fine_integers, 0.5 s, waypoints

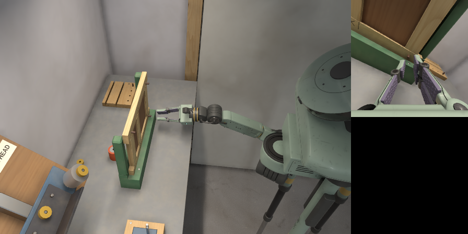R 717 -238 90, 98 11 -14, 17 -85 50, 20. Base. Camera 453 702 1059, 14 -69 -71, -98 -22 1
71747,-23822,8967,20802,6900,18544,1963,0,0,0

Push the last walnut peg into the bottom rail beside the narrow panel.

71289,-28761,9179,25606,8746,12243,1964,6,-5,0
